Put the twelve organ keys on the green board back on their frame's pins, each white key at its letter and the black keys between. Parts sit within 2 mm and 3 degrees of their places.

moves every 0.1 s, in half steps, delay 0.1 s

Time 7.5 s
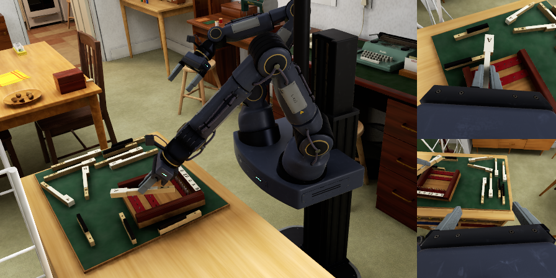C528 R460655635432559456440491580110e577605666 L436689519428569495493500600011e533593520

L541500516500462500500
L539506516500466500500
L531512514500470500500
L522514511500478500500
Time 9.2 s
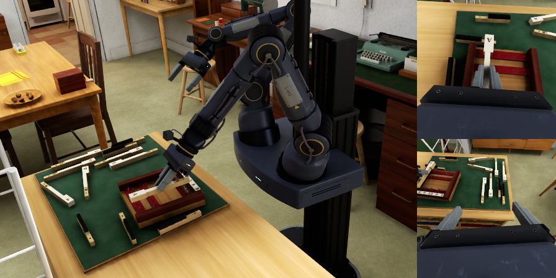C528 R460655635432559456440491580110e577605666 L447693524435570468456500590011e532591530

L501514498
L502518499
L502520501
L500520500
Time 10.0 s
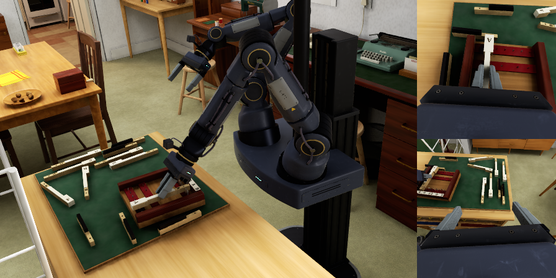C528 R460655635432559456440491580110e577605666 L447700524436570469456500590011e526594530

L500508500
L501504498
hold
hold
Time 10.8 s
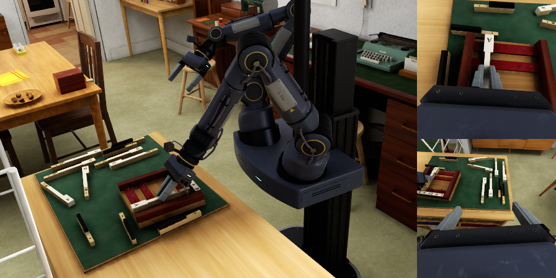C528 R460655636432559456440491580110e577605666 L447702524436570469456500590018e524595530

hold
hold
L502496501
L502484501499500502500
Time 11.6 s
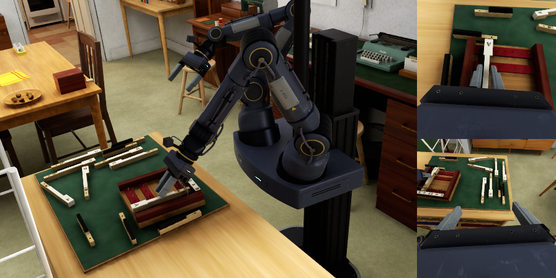C528 R460655635432559456440491580110e577605666 L447697524436570468456500590017e529592530

L502428499
L501442498
L500460500
L500478500
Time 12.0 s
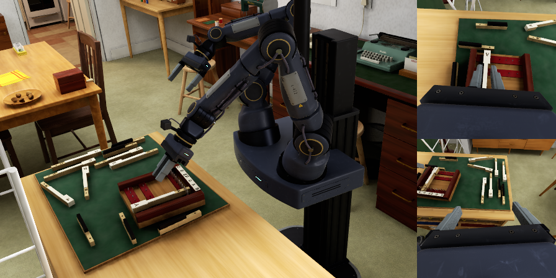C528 R460655635432559456440491580110e576605666 L447683524436570469456500590017e540588529

hold
hold
hold
B500498497
B500490487
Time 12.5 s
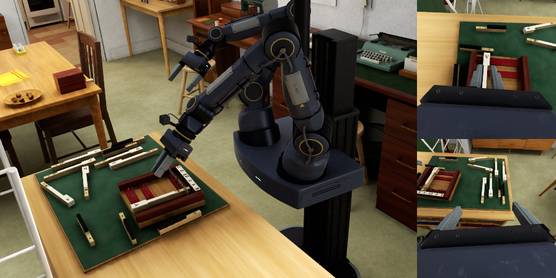C528 R460655635432559456440491580110e577605666 L447680524436570469456500590017e541587528

B500479473
B500468460
B500459449
B500451438
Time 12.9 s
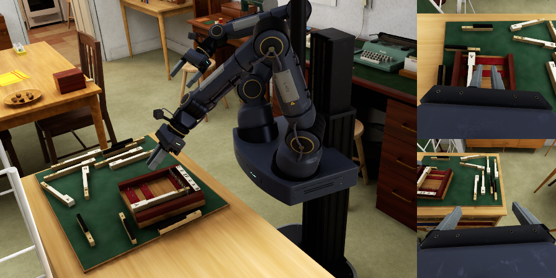C528 R460655649429559461446491584110e578605672 L439680539434570473462500593017e534588537

B499447430
B498443425
B498441424
B498442425
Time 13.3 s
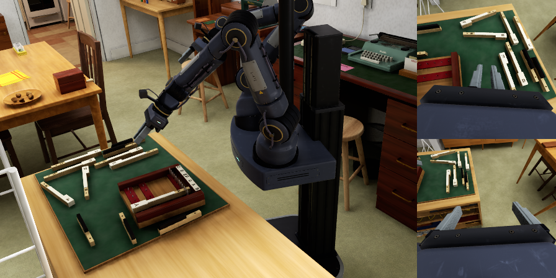C528 R465655689423559476464491593110e586605688 L422680586430570487482500598017e515588565

B499444428
B499448433
B500456443
B500465454
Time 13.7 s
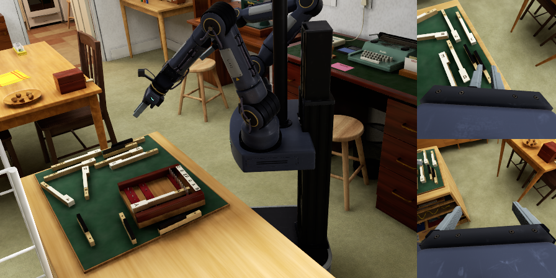C528 R479655730420559492484491598110e597605703 L416680638429570502503500600017e502588597

B500475467
B500485481
B502495491
B509499489
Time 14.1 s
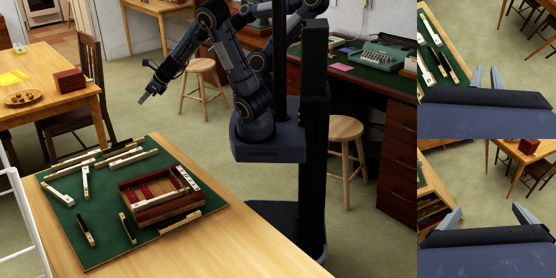C528 R490655748419559500494491599110e603605709 L417680663429570509513500599017e498588614

B519498476
B530495461
B540492448
B547491439
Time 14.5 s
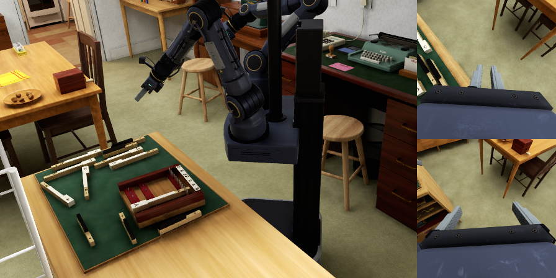C528 R489655754419559506501491600110e600605708 L411680674430570514520500598017e488587620

B553489431
B556488426
B559488423
B557488424
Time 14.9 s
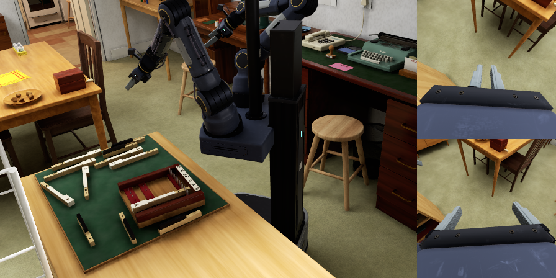C528 R489655773422559522520491598110e588605707 L396680710434570528538500592017e462588642

B555489427
B550490434
B542492446
B533494456
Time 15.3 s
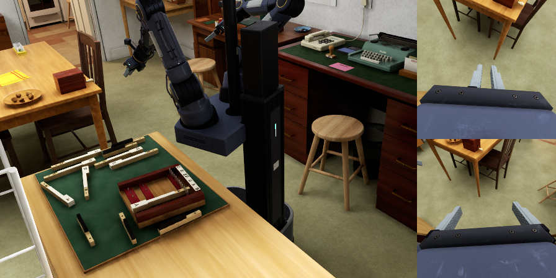C528 R492655794429559537540491591110e576605707 L388680752441570541557500582017e438588671

B524496468
B513498482
hold
hold
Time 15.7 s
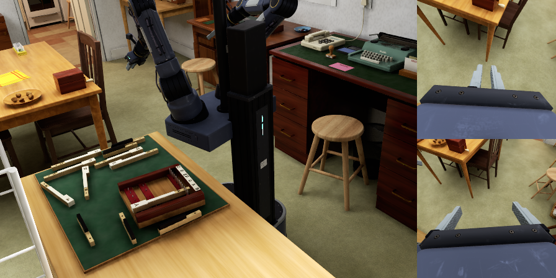C528 R496655803433559544549491587110e571605708 L388680772446570546565500576017e430587686

hold
hold
hold
hold
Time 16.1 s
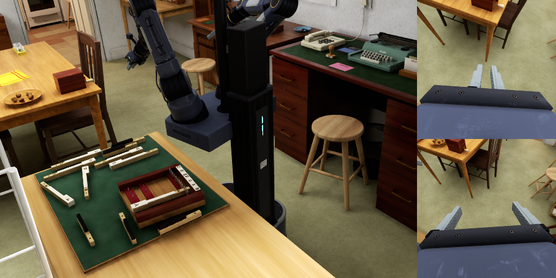C528 R496655803433559544549491587110e571605709 L389680771446570546565500576017e430588686

hold
L498500487500498500509
L495500474500494500500
L492502450499490498500
L489504426499486498500
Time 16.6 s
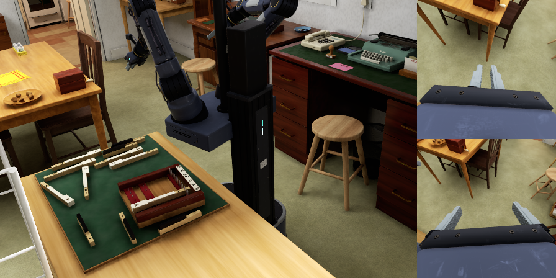C528 R496655803433559544549491587110e571605709 L388680769445570545563500577017e430587685

L482506405497482497500
L481506394497480497500
L481506390497478495500
L479506387497478495500
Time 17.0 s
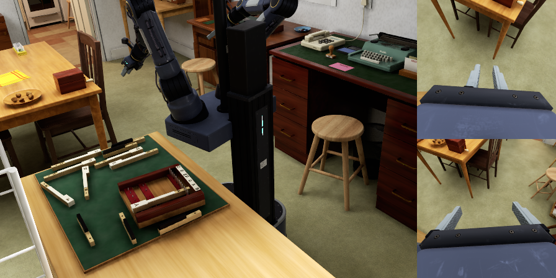C528 R496655803432559544549491587110e571605709 L385681751441572537554500584026e430586673

L480506392497478495500
L480508392497478497500
L481508390497478497500
L481506390497478495500
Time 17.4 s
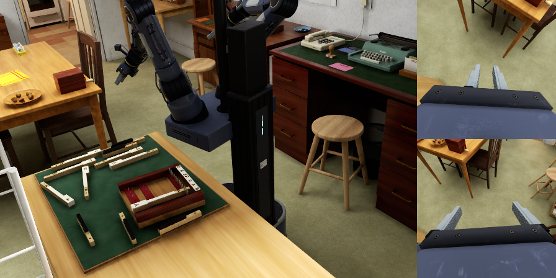C528 R496655803432559544549491587110e571605709 L381683728439574527540500592026e432586657

L480506392499478496500
L481506390499478496500
L481506390497478495500
L481506390497478495500
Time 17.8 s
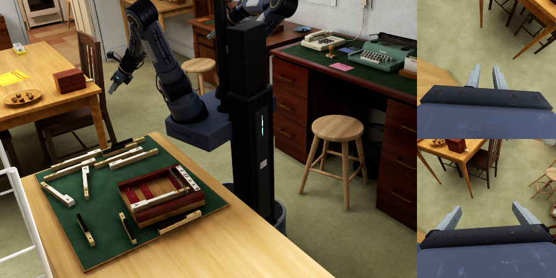C528 R496655803432559544549491587110e571605709 L377684705438576517525499597026e437589640

L481506390497478495500
L482506392499478496500e540524443
L480506392499478496500e542524450
L480506394499478496500e542520463
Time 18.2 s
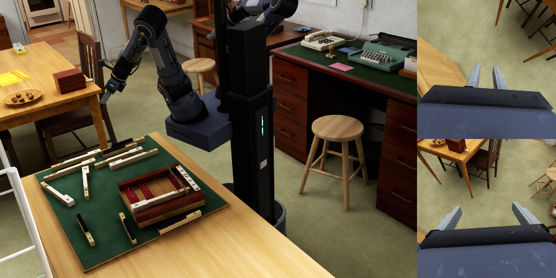C528 R496655803432559544549491587110e571605709 L373686681439579506509499600026e445593627

L480506394499478496500e540516472
L480506392499478496500
L480506392499478496500
L480506392499478496500
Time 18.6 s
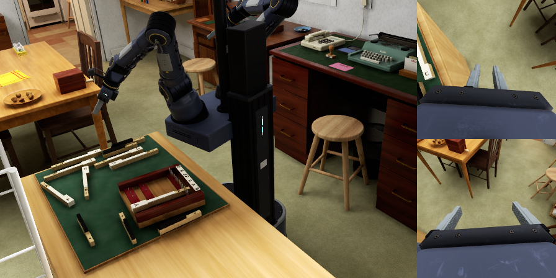C528 R496655803433559544549491587110e571605709 L368687659441581497494499600026e454597620

L482506392499478496500e515506492
L481504394499478496500e507506492
L480506392499478496500e500506492
L480506394501478496500
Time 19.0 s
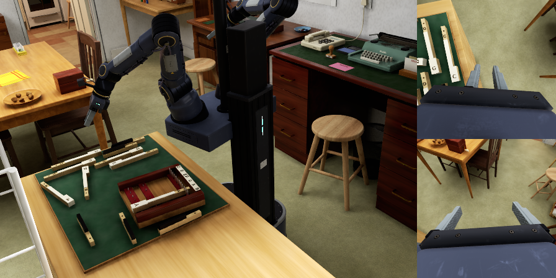C528 R496655803432559544549491587110e571605709 L364689635446583488478500597026e458598618

L480504394501478496500
L480504392501478496500
L481506394501478496500
L480506392501478496500
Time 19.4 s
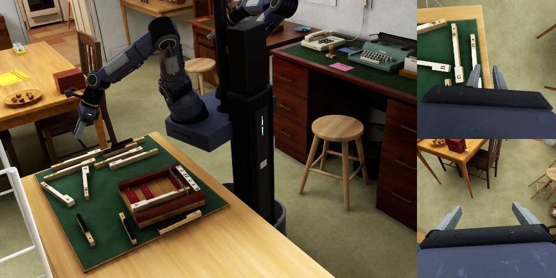C528 R496655803432559544549491587110e571605709 L360690613451585481463499593026e456601615

L481512403499480496500
L485518416499484496500
L490520443501488498500
L494518465500492500500
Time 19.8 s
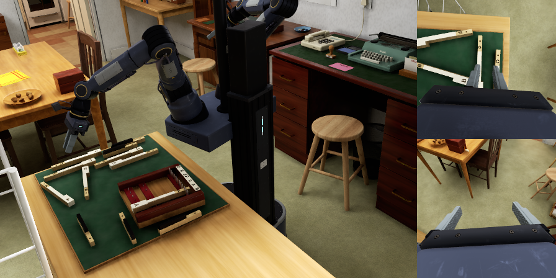C528 R496655803432559544549491587110e571605709 L356693592457587475450500587026e451606609

L498510487
L499502498
hold
hold
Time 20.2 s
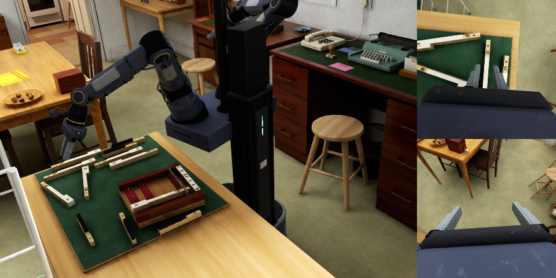C528 R496655803433559544549491587110e571605709 L355696587458587474447500585026e449609607

hold
hold
L501498504
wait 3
L500510500
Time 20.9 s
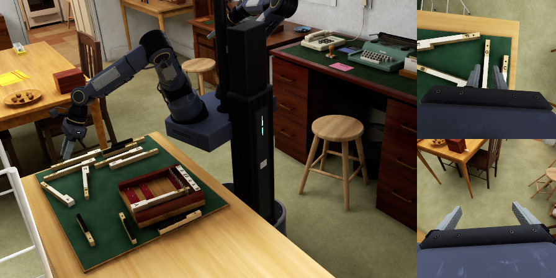C528 R496655803433559544549491587110e571605709 L355696587457587474447500585026e449608607

L498524499
L498538501
L499544502
L499542502
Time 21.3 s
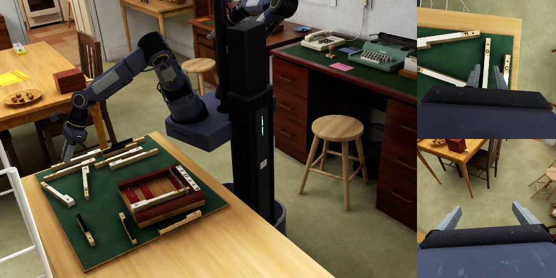C528 R496655803433559544549491587110e571605709 L355700587458587474447500585026e447610606

L500536500
L502526501
L501514502
L501506502
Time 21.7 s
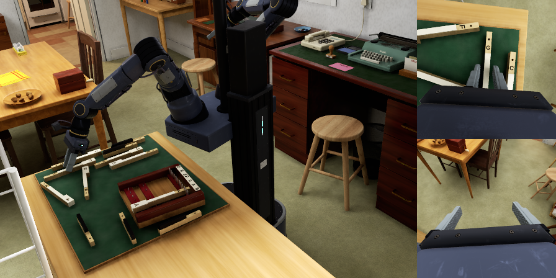C528 R496655803433559544549491587110e571605709 L355708587457587474447500585026e444613603

hold
hold
L499498502500500500474
hold
